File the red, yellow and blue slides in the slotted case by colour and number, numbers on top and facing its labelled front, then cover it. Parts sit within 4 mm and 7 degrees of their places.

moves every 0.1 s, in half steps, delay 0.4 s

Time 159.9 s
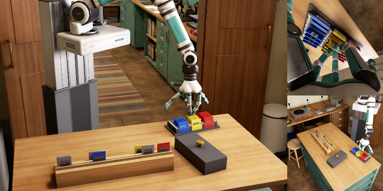C522 R554697678504599487599498510148t500381627i507498645m569595629r494509647l490497647e498550706

hold
Ri503499500r498502500l497499500
hold
Rr498502500
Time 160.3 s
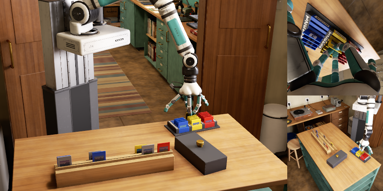C522 R554699678504599487599497510148t500381627i507498645m569595629r494509647l490497647e499552706

Ri503499500r498502500l497499500
Rr498502500l497499500
Ri504498501
Rl498500500
hold
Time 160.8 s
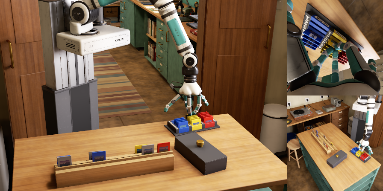C522 R554699678504599487599497510150t500381627i510498645m569595629r493511647l488496647e498552706

Ri500500501
Ri500500501
hold
hold
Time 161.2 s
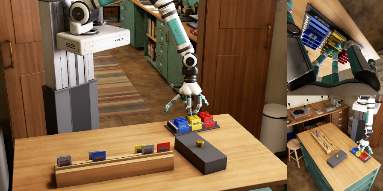C522 R554699678504599487599497510152t500381627i513496646m569595629r491513647l485495647e498552706

R497490501
R495480497
R482460486
R463442472502502501500
R436434449
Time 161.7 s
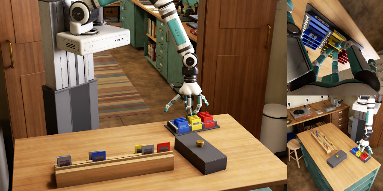C522 R554698678504599487599497510152t500381627i514496647m569595629r491513647l485495647e498551706

R413438429502502501500
R403458422504502500500
R401478421504502500500
R401490421502504501500
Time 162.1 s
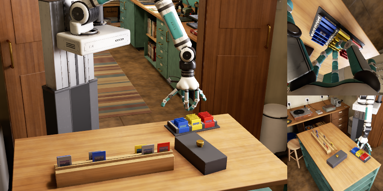C522 R546687672504599487600498509152t500381627i514496647m569595629r491513647l485495647e491541703

R401496421501504503500
R401500421504502502500
R402498419504502502500
R399498420
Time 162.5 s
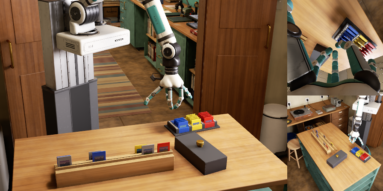C522 R525681654504599490600497507152t500381627i514496647m569595629r491513647l485495647e478533693

R401498421502504501500
R401498421
R401498421502502501500
R401498421502502501500
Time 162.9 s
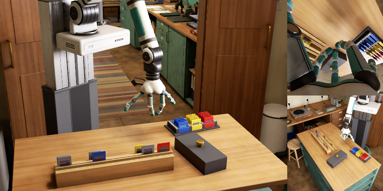C522 R506681638503600492600498506152t500381627i514496647m569595629r491513647l485495647e470533684

R401500421501504503500
R403498422503504504500
R403498422
R401498421502502501500
